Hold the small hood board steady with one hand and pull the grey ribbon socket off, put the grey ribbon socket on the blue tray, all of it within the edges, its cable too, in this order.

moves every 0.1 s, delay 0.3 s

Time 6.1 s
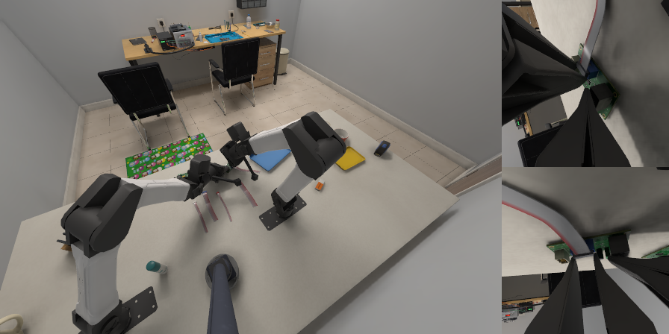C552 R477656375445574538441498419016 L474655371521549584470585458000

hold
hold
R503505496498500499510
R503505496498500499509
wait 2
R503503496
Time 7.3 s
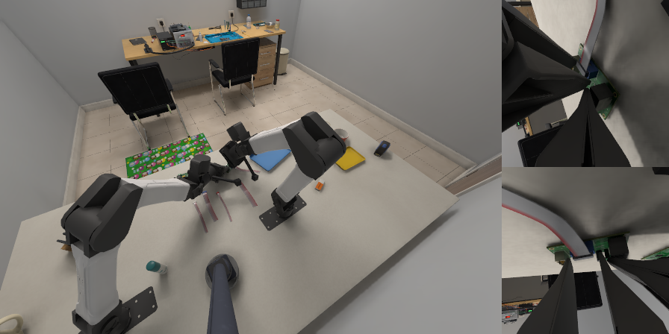C552 R478657374446576537442498419025 L474655371521549584470585458000

hold
hold
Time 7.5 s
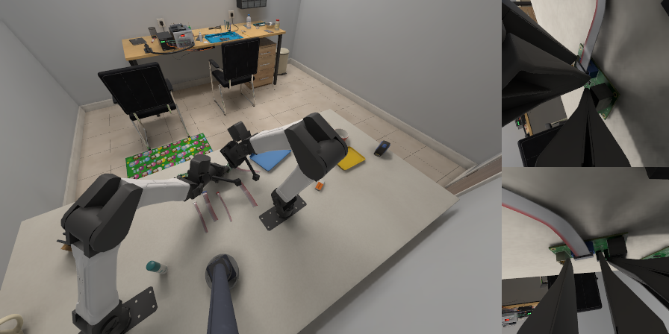C552 R478655373446575537442498419025 L474655371521549584470585458000

hold
R499500501
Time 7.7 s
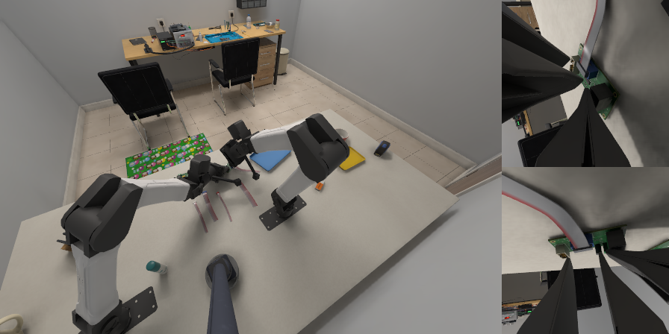C552 R478654374445575537442498419025 L474655371521549584470585458000

R498502502500501500500
R498504503
R499505502
R498504501500501499500
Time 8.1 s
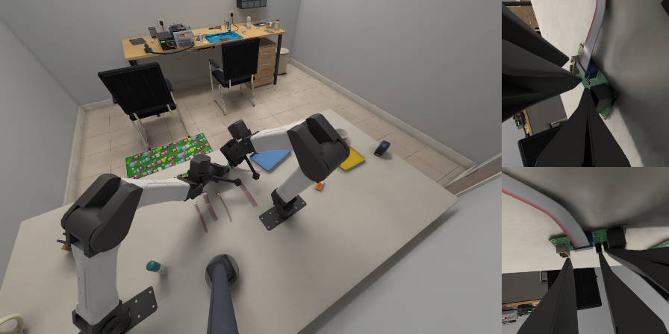C552 R478654374445575537442498419025 L474655371521549584470585458000

R499503501
R500503500
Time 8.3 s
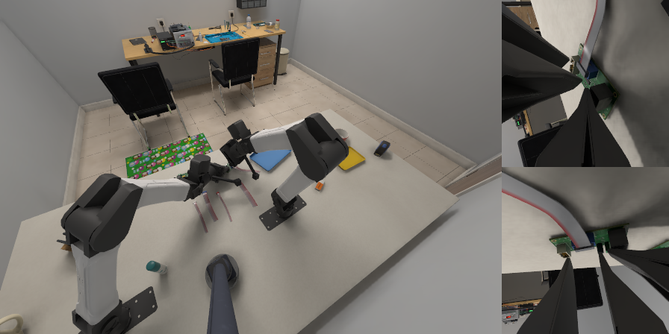C552 R478655374446575537441498419025 L474655371521549584470585458000

hold
R499501500500500500493
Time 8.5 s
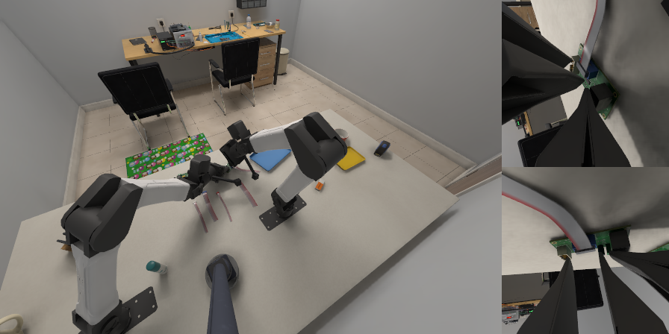C552 R478656375446575538441498419025 L474655371521549584470585458000

hold
hold
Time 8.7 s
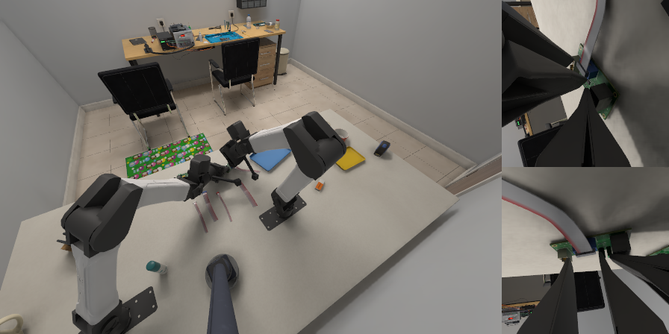C552 R478656375447576538441498420025 L474655371521549584470585458000

R501501502500501500500
R501501501
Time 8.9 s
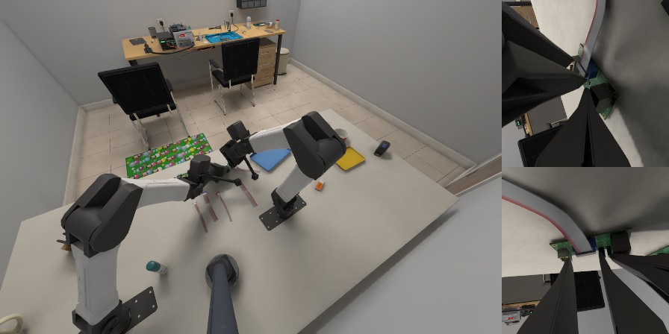C552 R477656374446576537441498419018 L474655371521549584470585458000

R501504499
R502506499
R503506499
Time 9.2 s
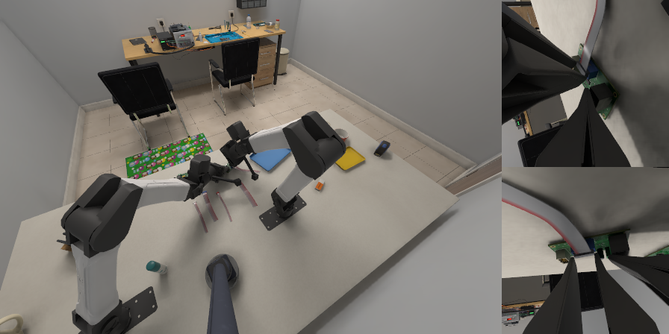C552 R478656374446576537441498419018 L474655371521549584470585458000

hold
R503506497499501499500
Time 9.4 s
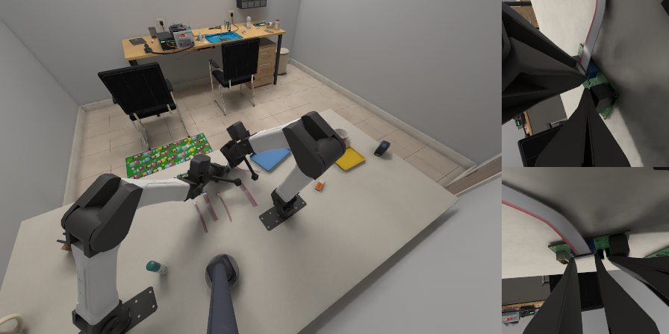C552 R477656375446575538441498419018 L474655371521549584470585458000

hold
R504506498499501499492
